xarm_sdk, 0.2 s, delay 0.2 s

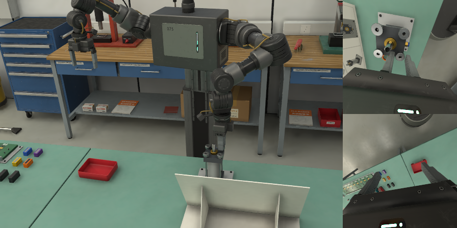R 453 -358 428, 0 0 -100, 0 100 0, 110. L 512 329 171, 0 0 -100, -99 -12 0, 29. Camera 1760 750 1018, -79 -41 -47, -43 90 -6
right.set_servo_cartesian([453.3, -358.1, 428.2, 180.0, 0.0, -180.0])
right.set_gripper_position(850)
left.set_servo_cartesian([512.3, 328.9, 171.5, 179.9, 0.0, -83.3])
left.set_gripper_position(227)

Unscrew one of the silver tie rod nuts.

right.set_servo_cartesian([453.3, -357.9, 428.5, 180.0, 0.0, -180.0])
left.set_servo_cartesian([511.6, 329.4, 170.9, 179.8, 0.0, -137.2])
